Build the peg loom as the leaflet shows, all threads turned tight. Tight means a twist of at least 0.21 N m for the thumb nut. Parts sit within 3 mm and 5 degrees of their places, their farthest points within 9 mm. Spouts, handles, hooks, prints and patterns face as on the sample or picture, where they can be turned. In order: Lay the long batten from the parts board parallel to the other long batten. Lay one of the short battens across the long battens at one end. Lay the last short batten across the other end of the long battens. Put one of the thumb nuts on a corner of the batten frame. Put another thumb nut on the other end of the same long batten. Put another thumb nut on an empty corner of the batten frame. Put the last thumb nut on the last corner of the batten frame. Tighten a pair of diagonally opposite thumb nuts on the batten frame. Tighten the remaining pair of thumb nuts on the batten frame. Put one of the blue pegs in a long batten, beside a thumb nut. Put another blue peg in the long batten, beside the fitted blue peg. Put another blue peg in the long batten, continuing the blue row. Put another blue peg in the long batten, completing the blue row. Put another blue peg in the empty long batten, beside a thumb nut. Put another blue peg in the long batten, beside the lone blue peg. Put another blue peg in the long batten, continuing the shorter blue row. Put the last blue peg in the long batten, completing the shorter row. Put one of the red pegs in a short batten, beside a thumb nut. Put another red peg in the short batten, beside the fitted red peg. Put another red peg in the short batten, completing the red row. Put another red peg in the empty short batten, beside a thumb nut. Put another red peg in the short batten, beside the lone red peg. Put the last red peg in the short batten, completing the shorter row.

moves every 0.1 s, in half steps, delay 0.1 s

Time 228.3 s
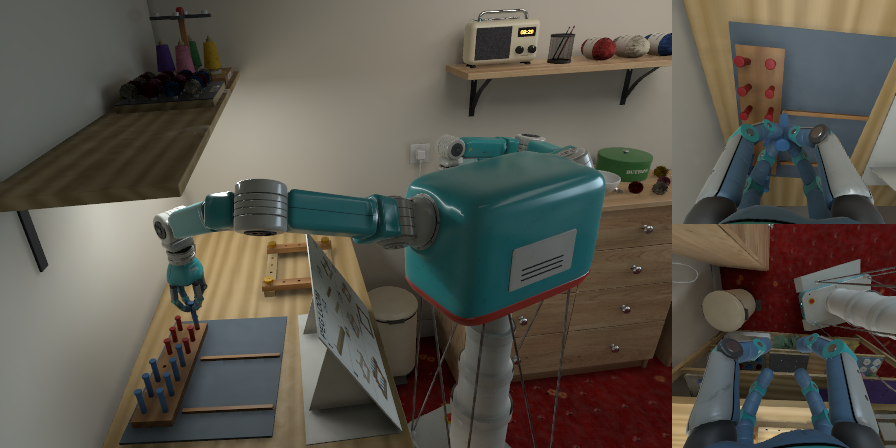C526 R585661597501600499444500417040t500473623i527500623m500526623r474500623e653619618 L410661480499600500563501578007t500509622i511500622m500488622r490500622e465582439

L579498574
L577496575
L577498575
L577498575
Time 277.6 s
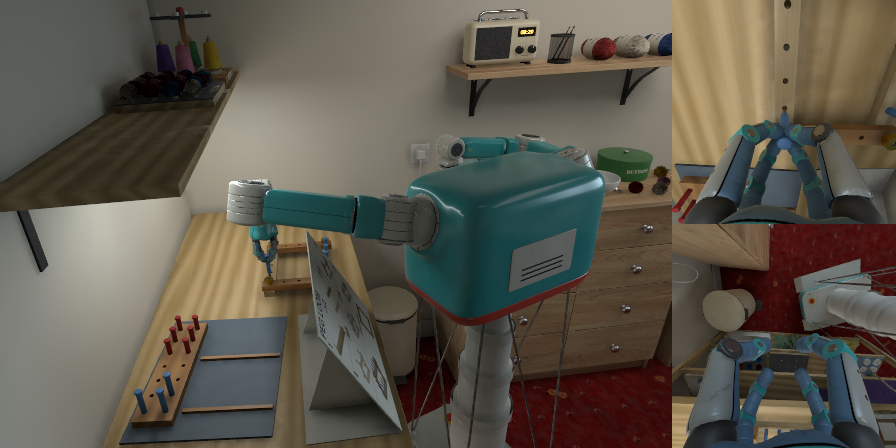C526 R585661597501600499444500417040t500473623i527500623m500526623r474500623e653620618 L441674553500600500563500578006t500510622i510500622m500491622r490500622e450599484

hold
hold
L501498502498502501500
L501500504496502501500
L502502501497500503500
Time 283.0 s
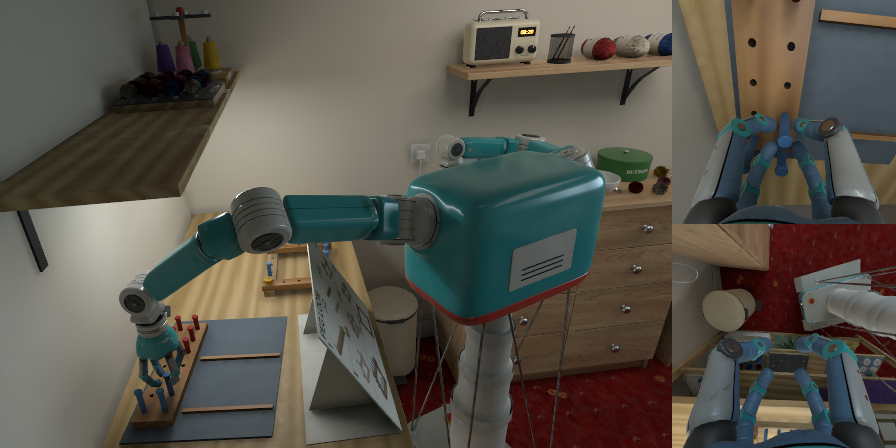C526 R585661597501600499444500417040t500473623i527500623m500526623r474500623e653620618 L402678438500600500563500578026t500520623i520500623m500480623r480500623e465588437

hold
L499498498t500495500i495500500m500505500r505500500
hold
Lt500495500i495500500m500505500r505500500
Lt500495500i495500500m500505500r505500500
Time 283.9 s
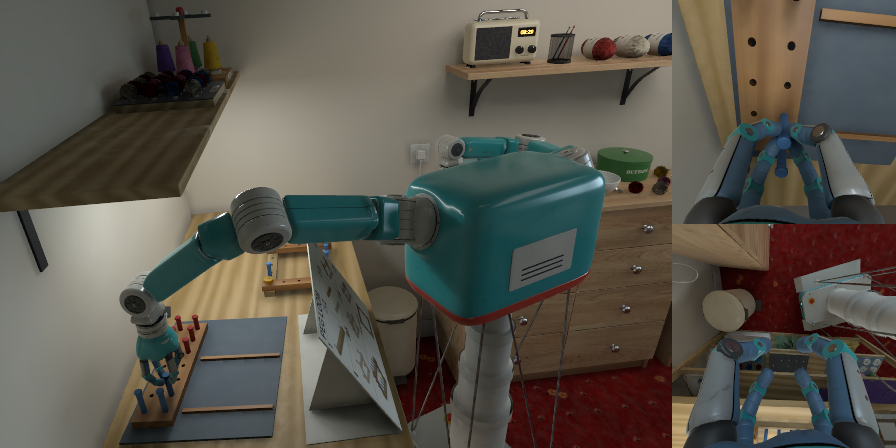C526 R585661597501600499444500417040t500473623i527500623m500526623r474500623e653620618 L402679438500600500562500578010t500511624i512500624m500488624r488500623e465588437

L500482500t500487492i482500489m500519488r518500489
L500460500t500484490i477500485m500523485r522500485
L502434501
L504418505i479500486
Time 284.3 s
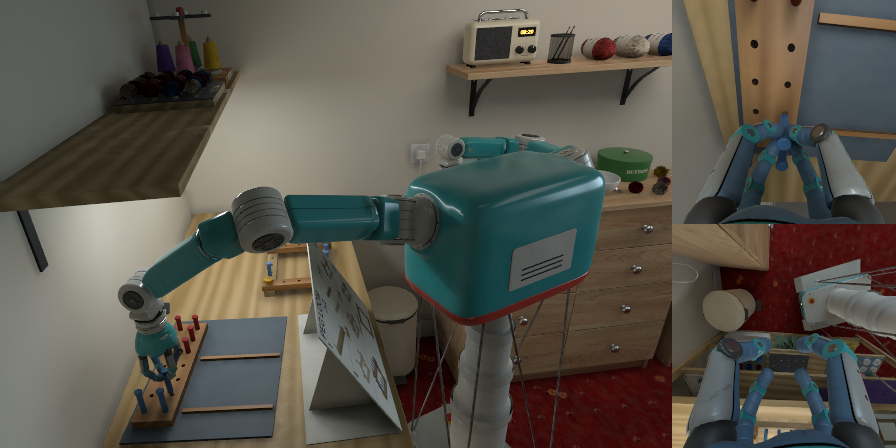C526 R585661597501600499444500417040t500473623i527500623m500526623r474500623e653620618 L402675438500600500562500578007t500510622i510500622m500490622r490500622e466587435

L508426520r520500487
L512448540e518492484
L520472565
L526490586
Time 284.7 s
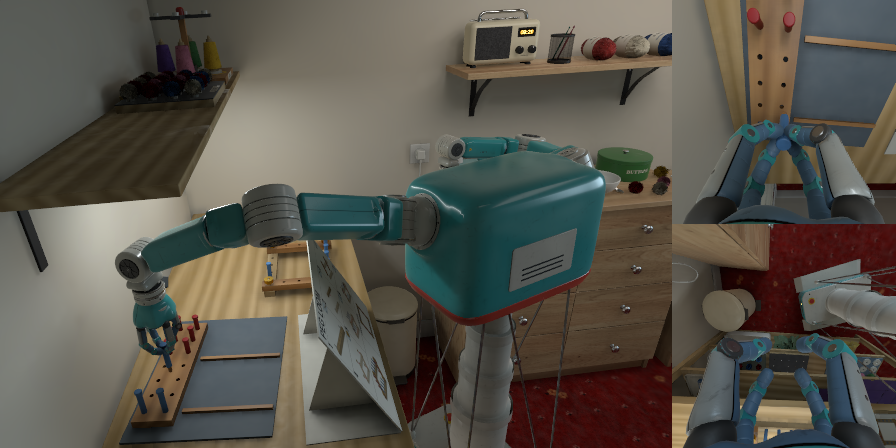C526 R585661597501600499444500417040t500473623i527500623m500526623r474500623e653620618 L404661443499600500562500578007t500510622i510500622m500490622r490500622e471583430

L531498597
L533498603
L533498603
L533498603
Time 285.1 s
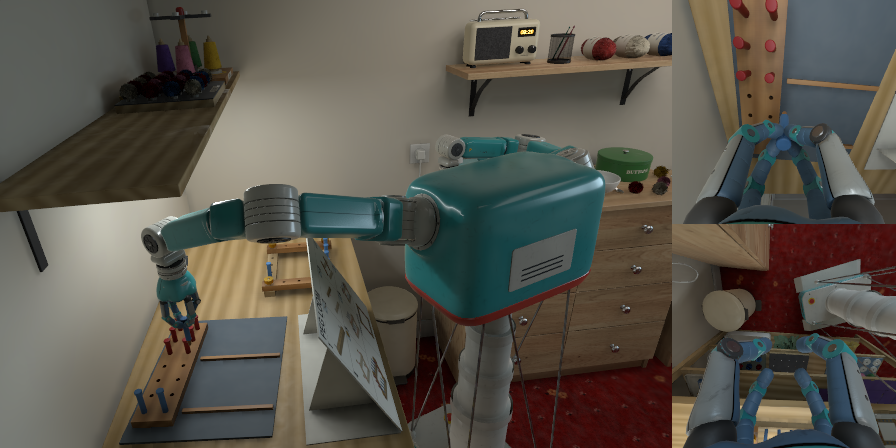C526 R585661597501600499444500417040t500473623i527500623m500526623r474500623e653620618 L410659463500600500562500578007t500510622i510500622m500490622r490500622e471582432

L533498603
L533498603502500499500
L533498603
L533496603
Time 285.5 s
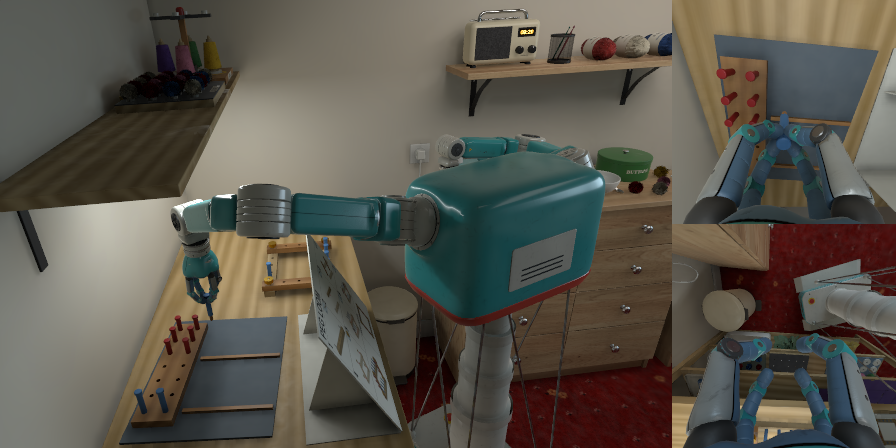C526 R585661597501600499444500417040t500473623i527500623m500526623r474500623e653620618 L417660486500600500562500578006t500510622i510500622m500490622r490500622e466584437

L533496603
L533498601
L533498601
L533496603
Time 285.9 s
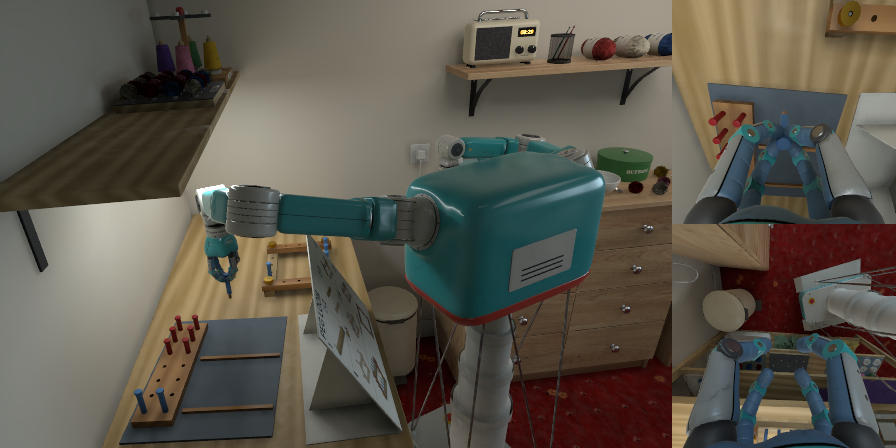C526 R585661597501600499444500417040t500473623i527500623m500526623r474500623e653620618 L424660509500600500562500578006t500510622i510500622m500490622r490500622e459588448

L533496603e473516575
L533496603e477512582
L533496603e482512585
L533498601500502500500
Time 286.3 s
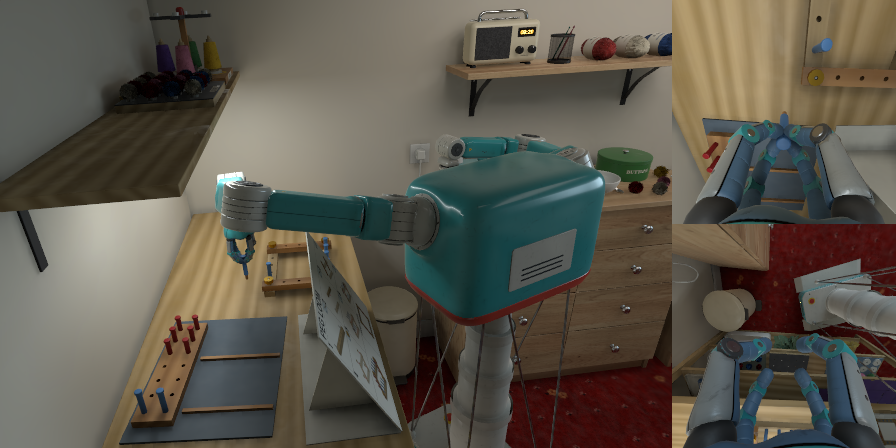C526 R585661597500600499444500417040t500473623i527500623m500526623r474500623e653620618 L431659531500600500562500578006t500510622i510500622m500490622r490500622e453591464

L532498599
L531498597
L527506582
L521518563
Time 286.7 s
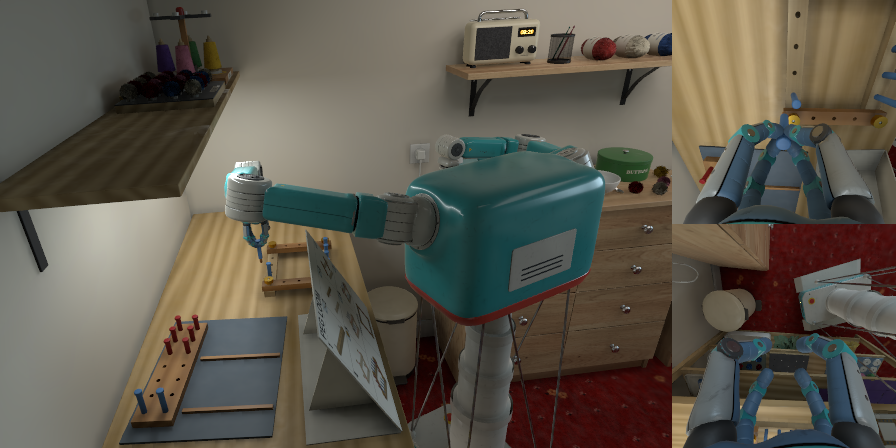C526 R585661597501600499444500417040t500473623i527500623m500526623r474500623e653620618 L438660553500600500563500578006t500510622i510500622m500490622r490500622e451595483

L513544538
L508566519
L502564506
L500544500
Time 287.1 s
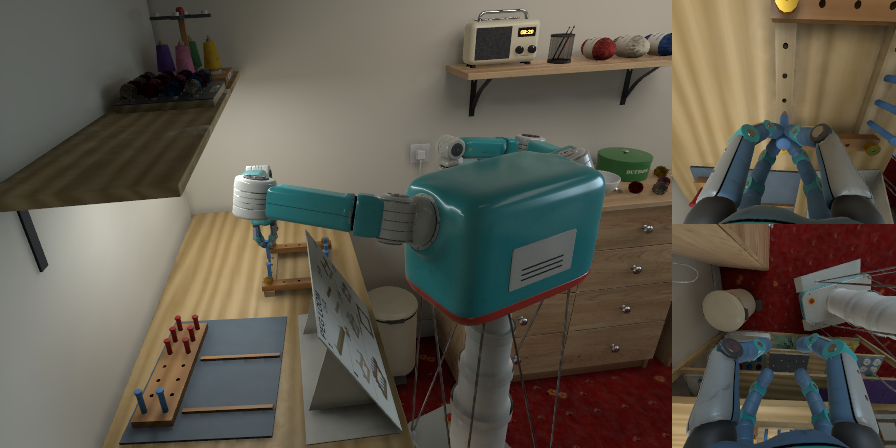C526 R585661597501600499444500417040t500473623i527500623m500526623r474500623e653620618 L441669563500600500563500578006t500510622i510500622m500490622r490500622e451600493

L502520499
L501504498
hold
hold
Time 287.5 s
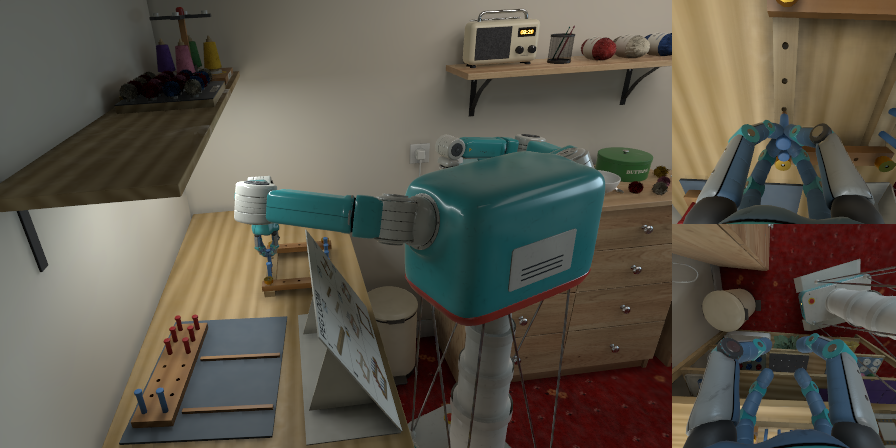C526 R585661597501600499444500417040t500473623i527500623m500526623r474500623e653620618 L441675563500600500563500578006t500510622i510500622m500490622r490500622e451603494

hold
hold
hold
L501496498
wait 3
L499500502
L499502504
L499504504
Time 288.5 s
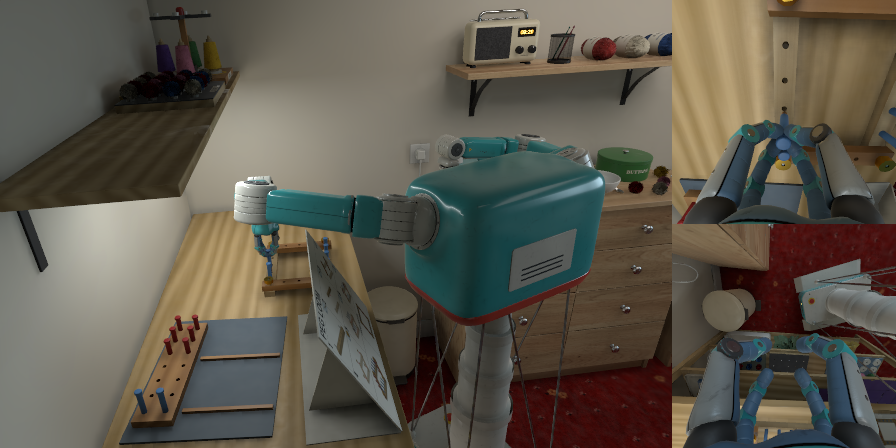C526 R585661597501600499444500417040t500473623i527500623m500526623r474500623e653620618 L441675564500600500563500578006t500510622i510500622m500490622r490500622e451603494

L501504502
L500504500
L502506499
L501510498
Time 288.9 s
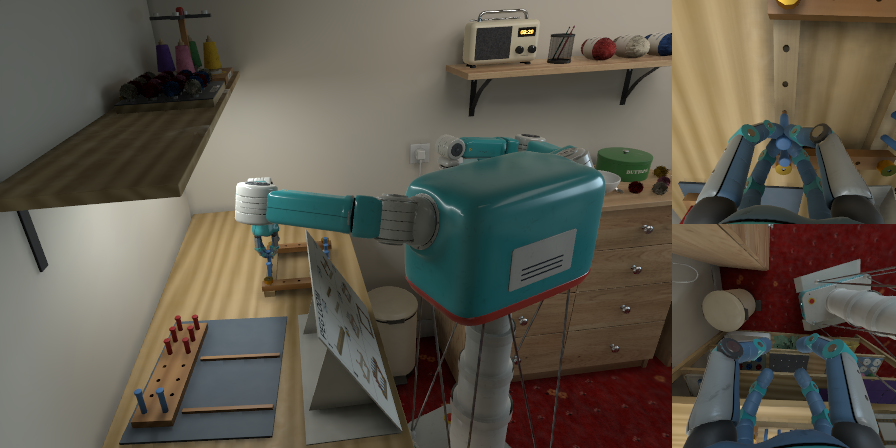C526 R585661597501600499444500417040t500473623i527500623m500526623r474500623e653620618 L440677564500600500563500578006t500510622i510500622m500490622r490500622e452604495

L501514498
L499516498
L499520498
L501522498
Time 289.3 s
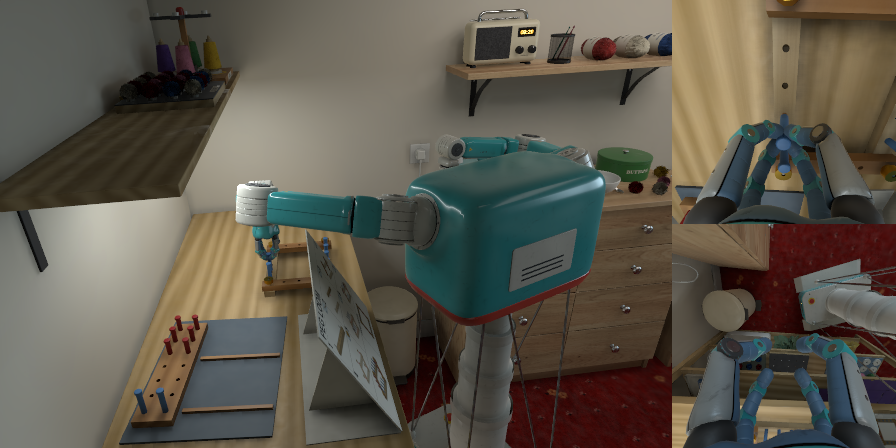C526 R585661597500600499444500417040t500473623i527500623m500526623r474500623e653620618 L441679565500600500563500578006t500510622i510500622m500490622r490500622e452605496

L501520498i479501486r519501488
hold
L499514496
hold
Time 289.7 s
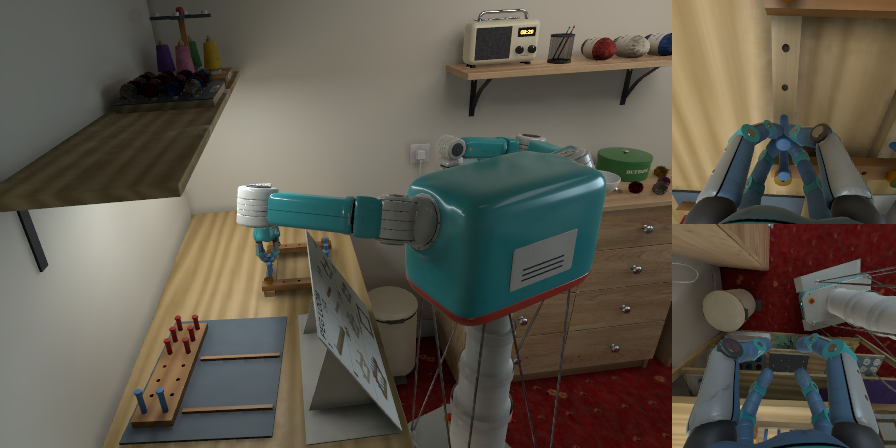C526 R585661597500600499444500417040t500473623i527500623m500526623r474500623e653620618 L441681565500600501563500578006t500509622i510500622m500490622r490500622e452606496

hold
L499506498t500492496i489500494m500511494r510500495
L499498498t500499500i499500500m500501500r501500500
L500494500t500501500i501500500m500499500r499500500
L500490500t500503500i502500500m500498500r498500500
L499478498t500504499i503500499m500497499r497500499
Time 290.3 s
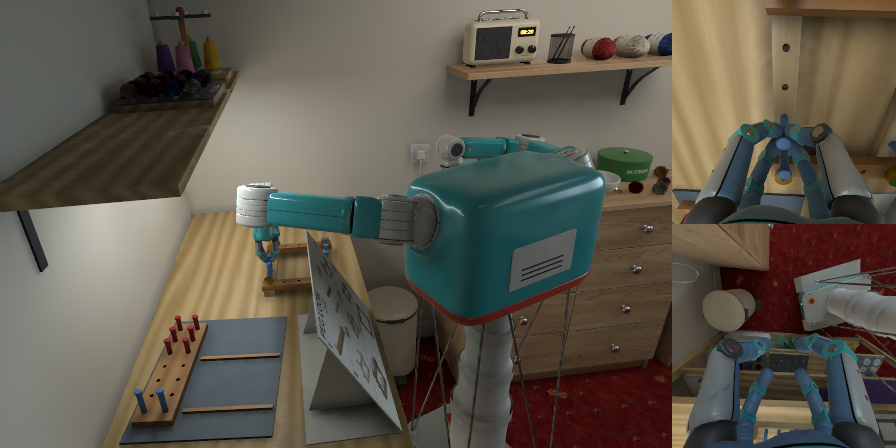C526 R585661597501600499444500417040t500473623i527500623m500526623r474500623e653620618 L441681565500600500563500578009t500511623i511500623m500488623r489500623e452606496

L499460498t500507500i507500500m500493500r493500500
L500438492t500507500i508500500m500493500r493500500e500466485
L496430480i506500501
L488446462r497500501
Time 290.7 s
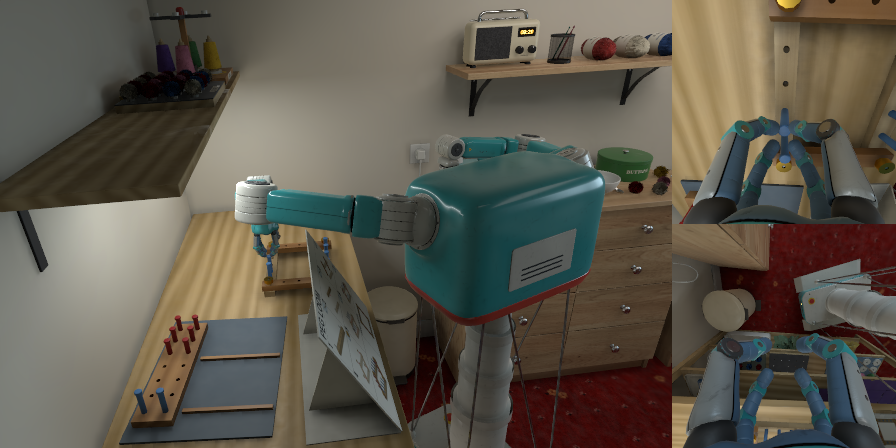C526 R585661597501600499444500417040t500473623i527500623m500526623r474500623e653620618 L440673564500600500563500578022t500518623i517500622m500483622r483500622e452602495

L480472441
L472488421
L467496405
L465498398
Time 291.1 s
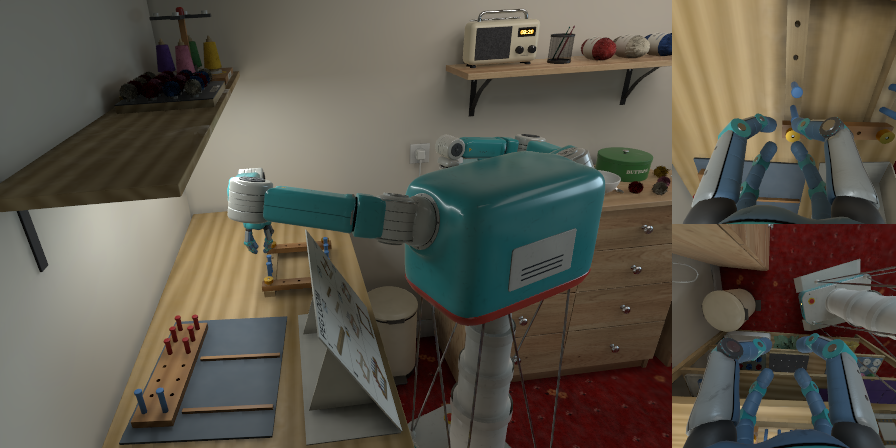C526 R585661597501600499444500417040t500473623i527500623m500526623r474500623e653620618 L436666553500600500563500578028t500520623i520500623m500480623r480500623e451597483

L465498398
L466496400
L466498400
L465498398
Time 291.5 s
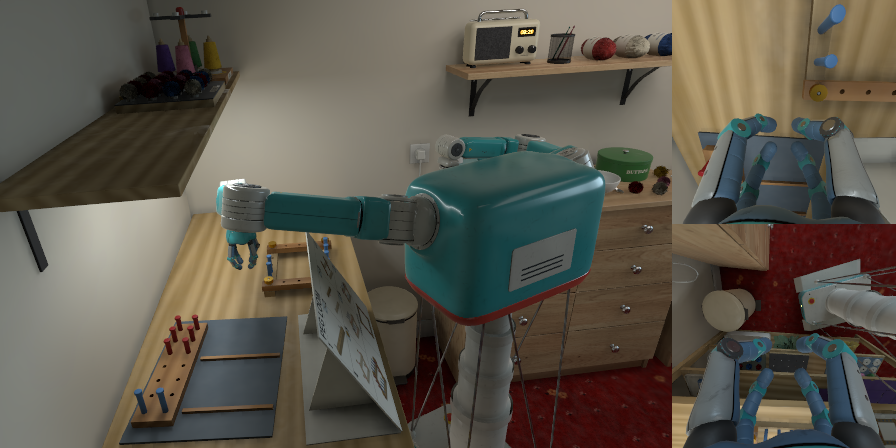C526 R585661597501600499444500417040t500473623i527500623m500526623r474500623e653620618 L429666531500600500563500578028t500520623i520500623m500479623r480500623e452594465

L465498398
L463498398
L463498398500498500500
L463498398
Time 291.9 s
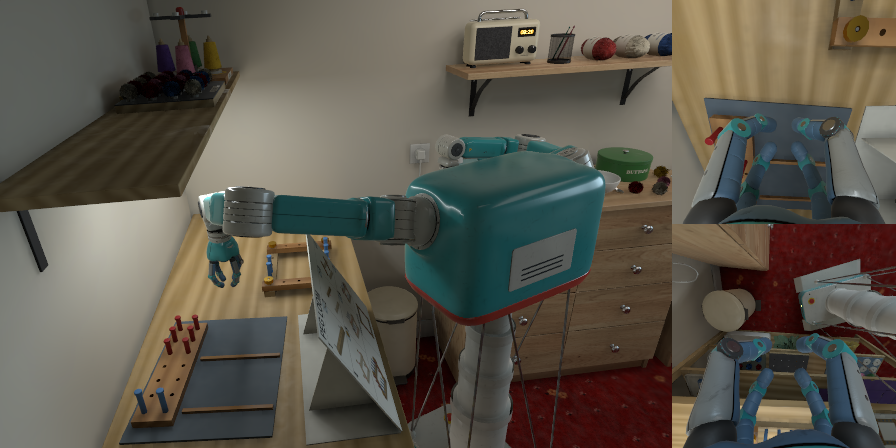C526 R585661597501600499444500417040t500473623i527500623m500526623r474500623e653620618 L421666509500600500563500578028t500521623i520500623m500479623r480500623e457589450

L466498400
L466498400
L464498400
L463498398
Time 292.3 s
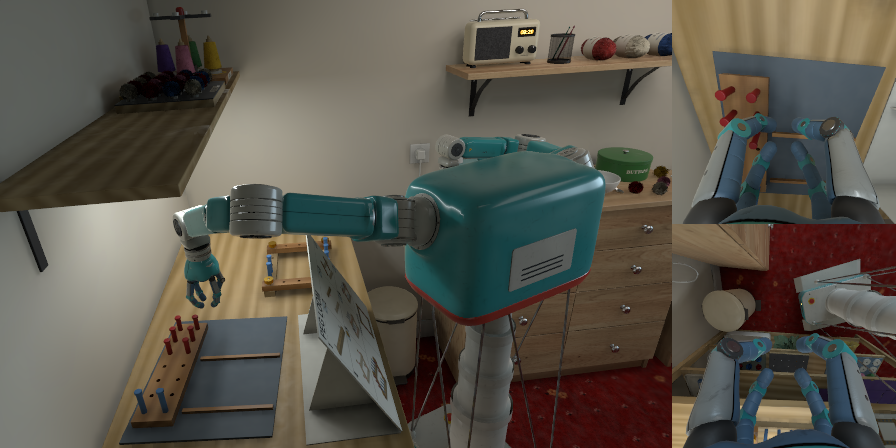C526 R585661597501600499444500417040t500473623i527500623m500526623r474500623e653620618 L413666487500600500563500578028t500521623i520500623m500479623r480500623e463585441

L465498398e515498479
L466498400e509502483
L464498400
L463498398
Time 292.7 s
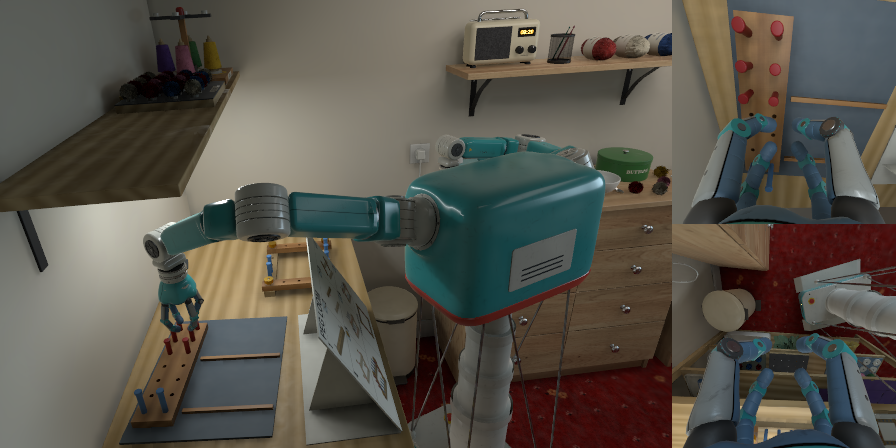C526 R585661597501600499444500417040t500473623i527500623m500526623r474500623e653620618 L405666465500600501562500578028t500521623i520500623m500479623r480500623e466584437

L465500398
L466500400
L466500402
L469504411499498498500
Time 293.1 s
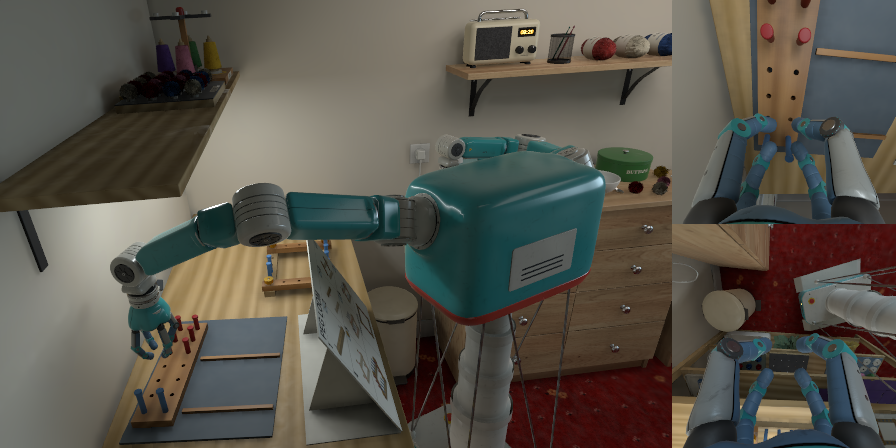C526 R585661597500600499444500417040t500473623i527500623m500526623r474500623e653620618 L398666443500600501562500578028t500521623i520500623m500479623r480500623e465586438

L474512426
L481532451498500501500
L491552476
L497554490
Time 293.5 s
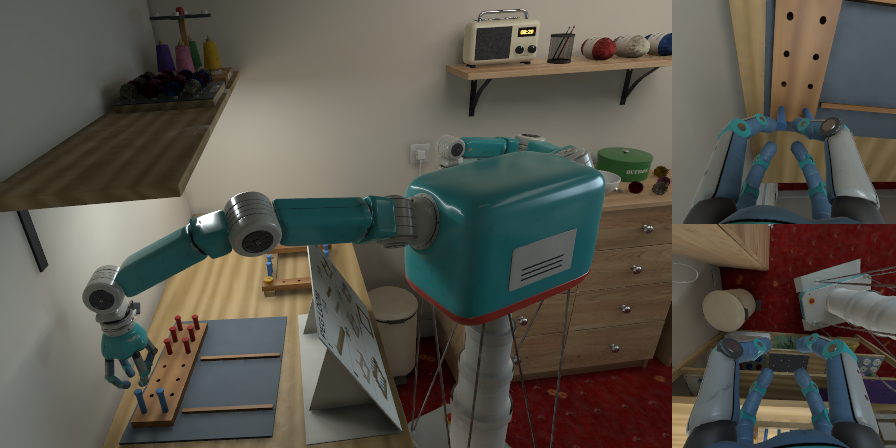C526 R585661597500600499444500417040t500473623i527500623m500526623r474500623e653620618 L392670428501600500562499578028t500521623i520500623m500479623r480500623e458594444

L501542496501500502500
L502522499
hold
hold
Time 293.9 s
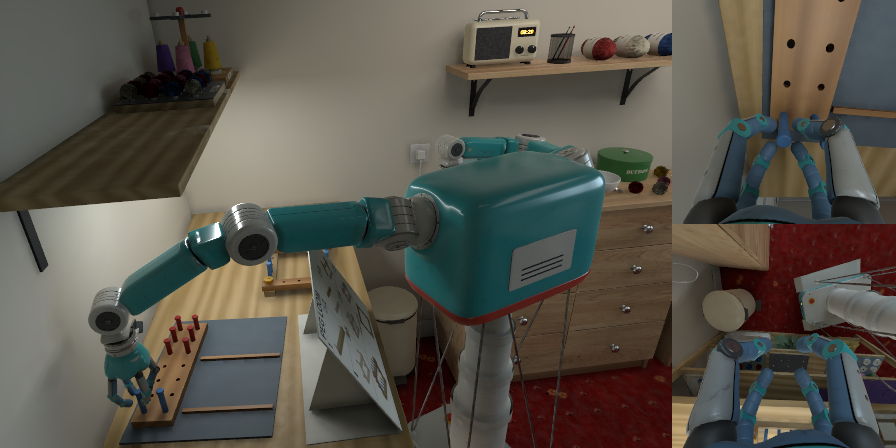C526 R585661597501600499444500417040t500473623i527500623m500526623r474500623e653620618 L392679426500600500562500578028t500521623i520500623m500479623r480500623e456599447

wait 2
L500496500t500497500i496500500m500503500r504500500
L498494501t500496500i495500500m500504500r505500500
Lt500496500i495500500r505500500
Lt500496500i495500500m500504500r506500500
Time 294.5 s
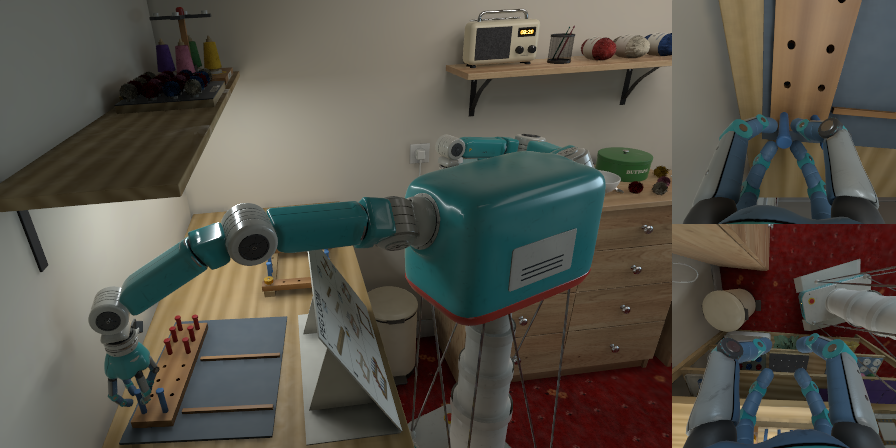C526 R585661597501600499444500417040t500473623i527500623m500526623r474500623e653620618 L391679427500600500562500578024t500518623i518500623m500481623r482500623e456599447

Lt500496501i495500500m500504501r506500500
Lt500496501i495500500m500504501r506500500
Lt500495500i495500500m500505500
L500496500t500495500m500506500
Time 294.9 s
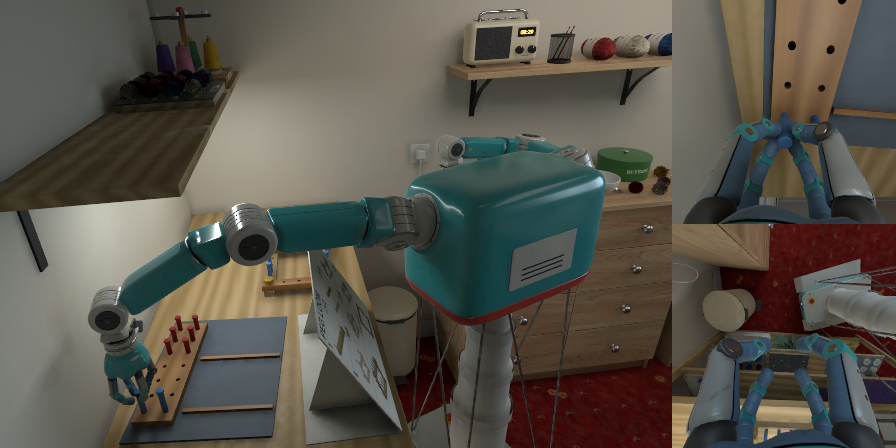C526 R585661597501600499444500417040t500473623i527500623m500526623r474500623e653620618 L391679427500600500562500578015t500514624i513500623m500485624r488500624e456599447

L500480500t500494496i490500495m500509495r510500494
L500460500t500489492i482500488m500516489r520500487
L502434501t500487491i480500486m500518487r521500486
L504418507i479500486r521500486
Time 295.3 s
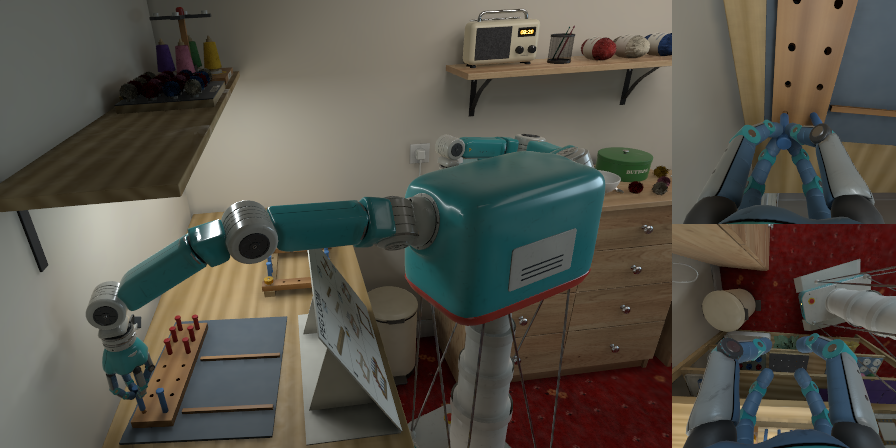C526 R585661597501600499444500417040t500473623i527500623m500526623r474500623e653620618 L391675427500600500562500578008t500511623i511500623m500490622r490500623e457597446

L509426522t500486492i478500485m500519488r523500485
L514448540r523500484
L522472565
L528488586i477500485
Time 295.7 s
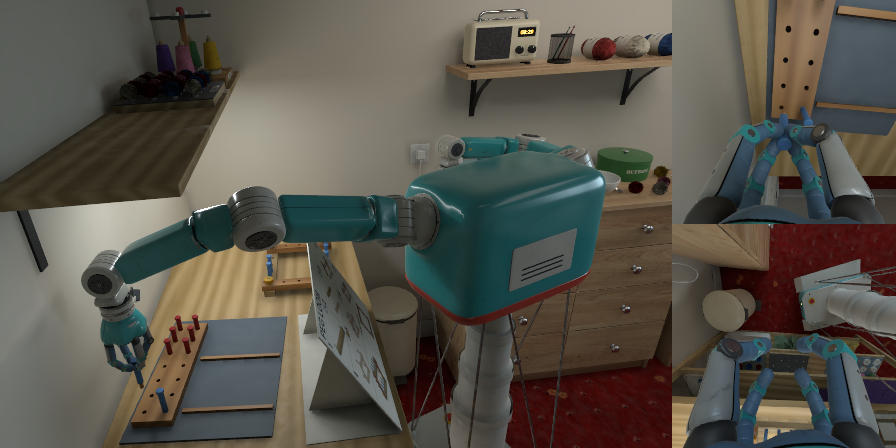C526 R585661597501600499444500417040t500473623i527500623m500526623r474500623e653620618 L393661432500600500562500578007t500510622i510500623m500490622r490500623e462588440

L534496598
L535498602
L535498602
L535498602
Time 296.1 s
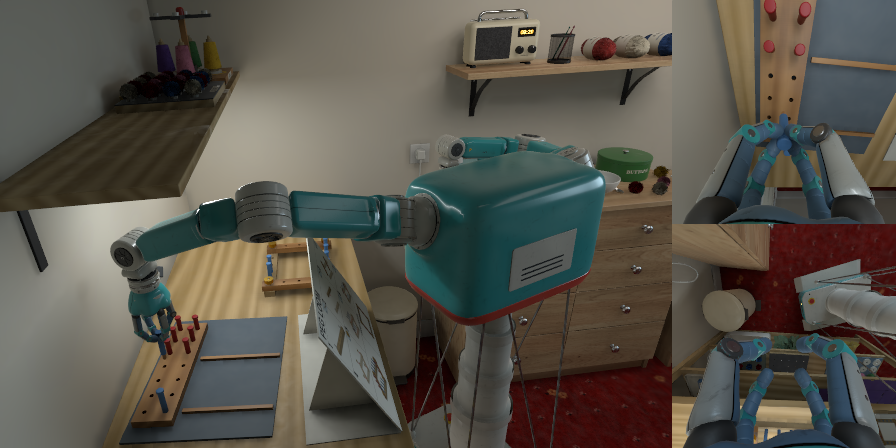C526 R585661597501600499444500417040t500473623i527500623m500526623r474500623e653620618 L400659452500600500562500578007t500510622i510500623m500490622r490500623e467583436

L535498602
L536498604502502499500
L538496604
L537496602
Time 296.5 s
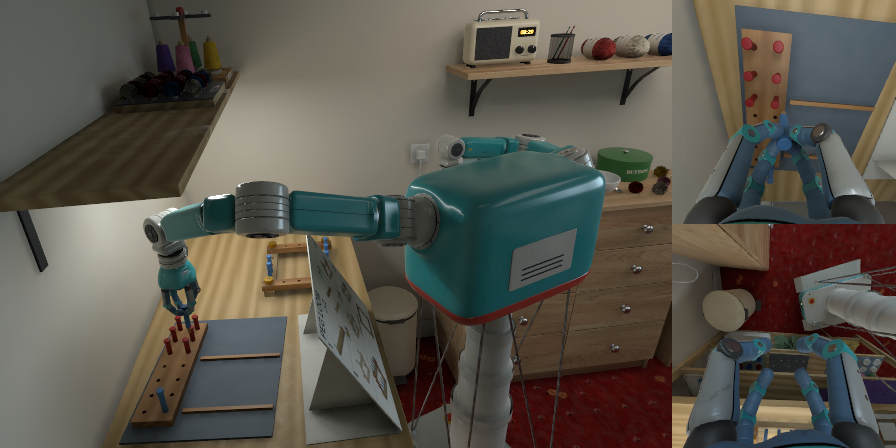C526 R585661597501600499444500417040t500473623i527500623m500526623r474500623e653620618 L407659475500600500562500578007t500510622i510500623m500490622r490500623e465583438

L535498602
L535498602
L535498602
L535498602
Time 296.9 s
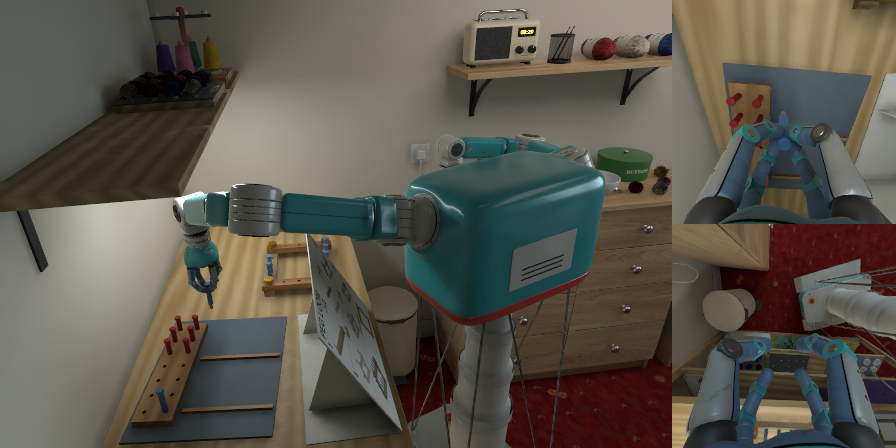C526 R585661597501600499444500417040t500473623i527500623m500526623r474500623e653620618 L414659497500600500563500578007t500510622i510500623m500490622r490500623e461586445

L535498602
L535496602
L535496602
L535496602
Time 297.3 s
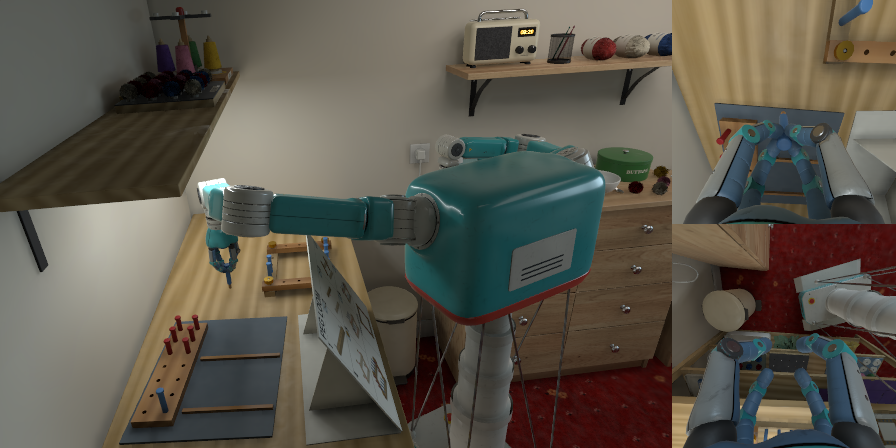C526 R585661597501600499444500417040t500473623i527500623m500526623r474500623e653620618 L422659520500600500563500578007t500510622i510500623m500490622r490500623e454591457

L534498600i477500484r524500484
L534498600
L535496602
L535496602
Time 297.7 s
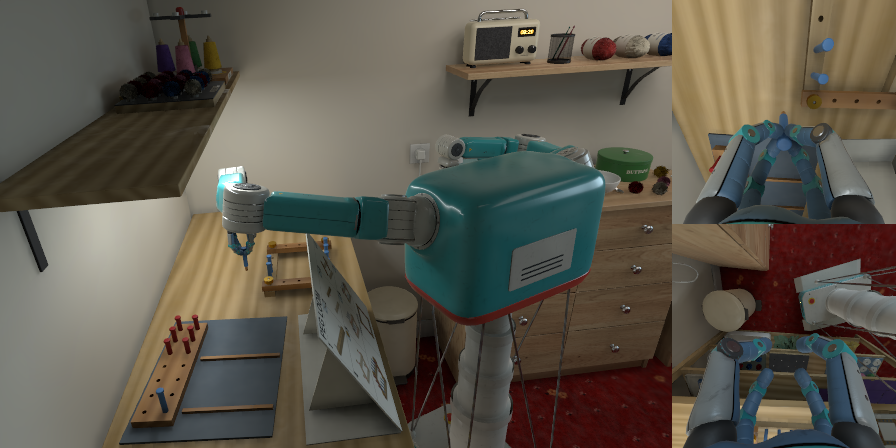C526 R585661597501600499444500417040t500473623i527500623m500526623r474500623e653620618 L429659542500600500563500578007t500510622i510500623m500490622r490500623e450597474

L536498600
L535498596
L529504581501502502500
L521518563
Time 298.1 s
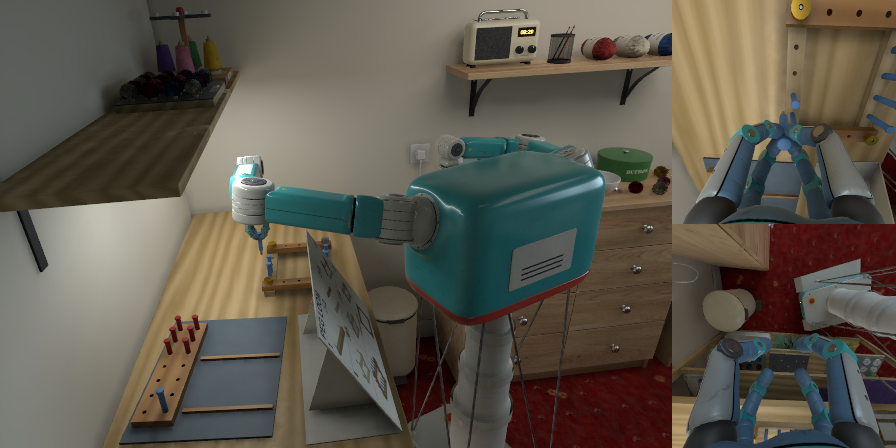C526 R585661597501600499444500417040t500473623i527500623m500526623r474500623e653620618 L437659564500600500563500578007t500510622i510500622m500490622r490500623e451601494

L513546538
L508568520
L504564507m499518489r524501483
L500542500500500500500
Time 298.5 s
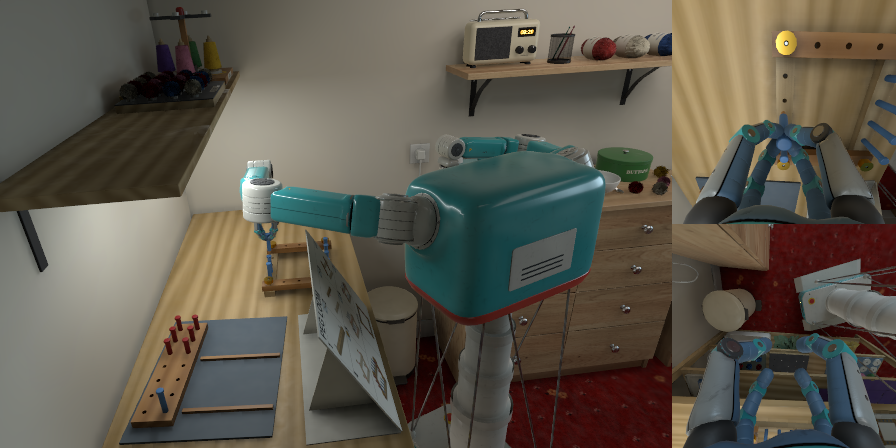C526 R585661597501600499444500417040t500473623i527500623m500526623r474500623e653620618 L440669574500600500563500577007t500510622i510500622m500490622r490500623e454607504

L501520498
hold
hold
hold
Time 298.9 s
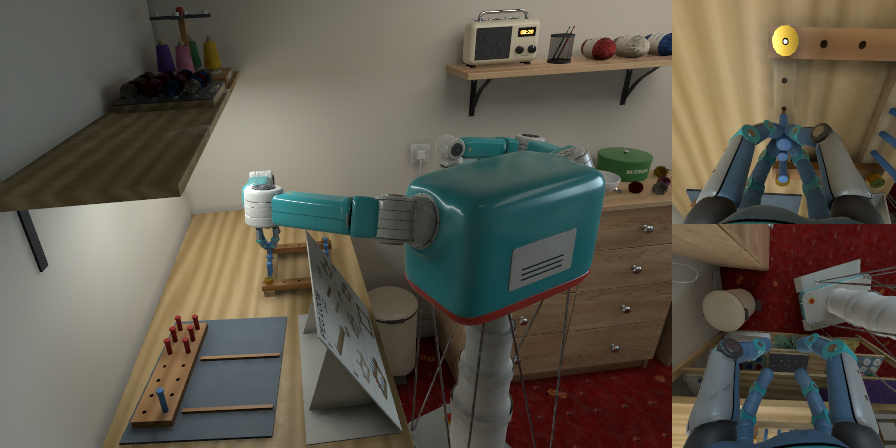C526 R585661597501600499444500417040t500473623i527500623m500526623r474500623e653620618 L440675575500600500563500577007t500510622i510500622m500490622r490500623e454610505

L498498501501500498500
L499502502501500496500i476501483m499518489
L499504502
L499504502
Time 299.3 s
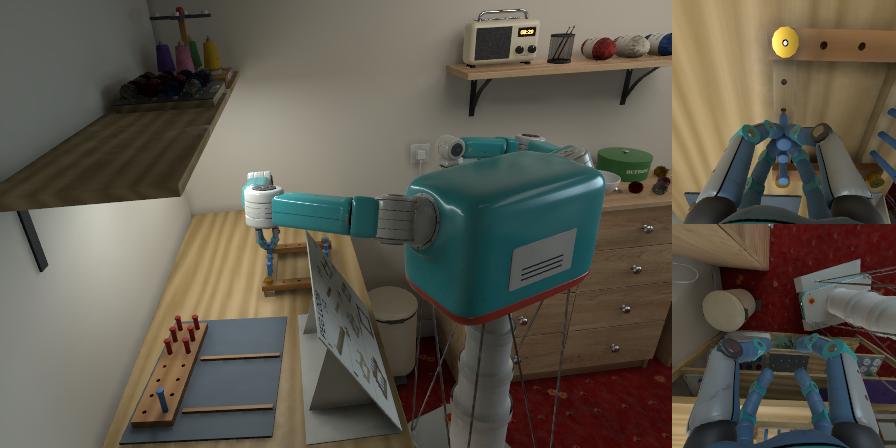C526 R585661597501600499444500417040t500473623i527500623m500526623r474500623e653620618 L440676575502600500563499577007t500510622i510500622m500490622r490500623e454610505

L500506500
L501508498
L501510498
L500512500
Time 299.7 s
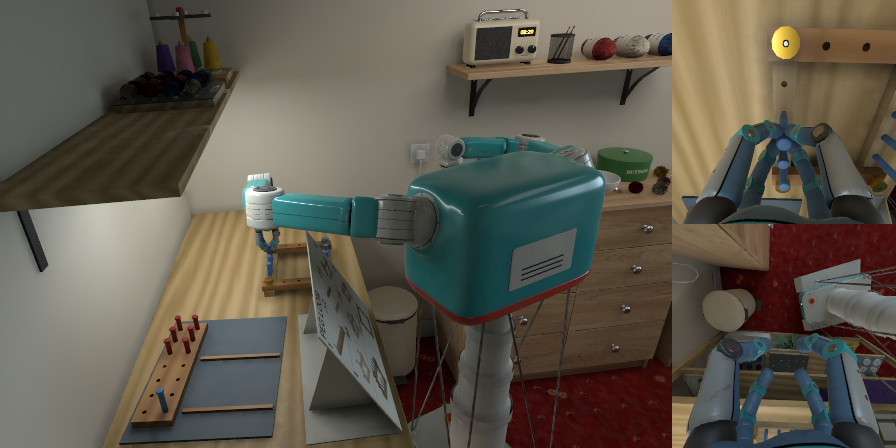C526 R585661597501600499444500417040t500473623i527500623m500526623r474500623e653620618 L440678575502600500563499577007t500510622i510500622m500490622r490500623e455612506

L499516498
L501518498
L501522498
L501522498
